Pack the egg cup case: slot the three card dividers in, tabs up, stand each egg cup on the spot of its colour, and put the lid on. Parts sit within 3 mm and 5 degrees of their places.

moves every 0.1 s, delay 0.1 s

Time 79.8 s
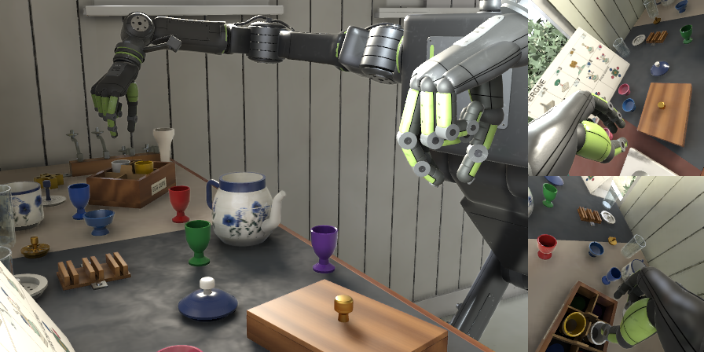C514 R426553561501600503460503408028t515517625i515576625m506543571r490539562l479539556e502511609 L543533384500600500600500496013t515467625i524440625m506439626r490460566l479461560e636511392

R526496452499518500500r500500502
R526498452499518500500r500500502l500500502
R526499453499519500500e496493494
R526499452499519500500e490488488
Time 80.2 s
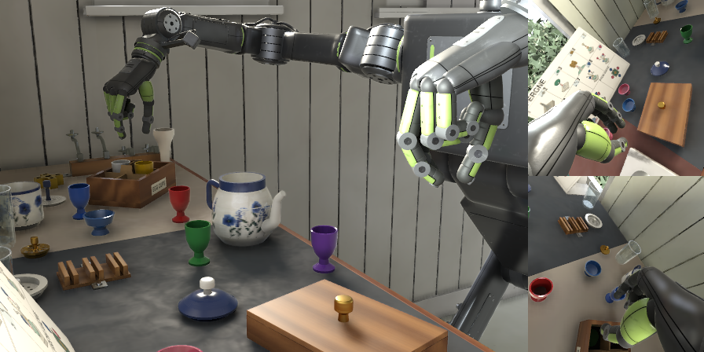C514 R437551540501600503438502422028t515517625i515576625m506543574r490540565l478539558e504512611 L543533384500600500600500496013t515467625i524440625m506439626r490460566l479461560e636511392

R526498452499519500500l501500501
R526499453500518500500
R526499453500518500500
R526499453499519500500e479480462
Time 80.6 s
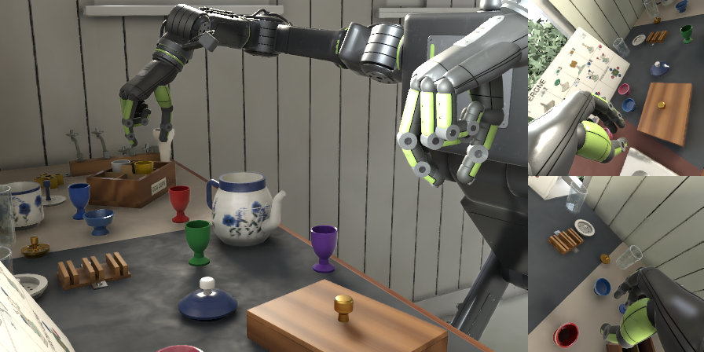C514 R448551520501600502419502441028t515517625i515576625m506543574r490540566l479539560e498507604 L543533384500600500600500496013t515467625i524440625m506439626r490460566l479461560e636511392

R526498453499519500500e480476456
R526498453499519501500
R525498453499519501500
R526499453499518500500
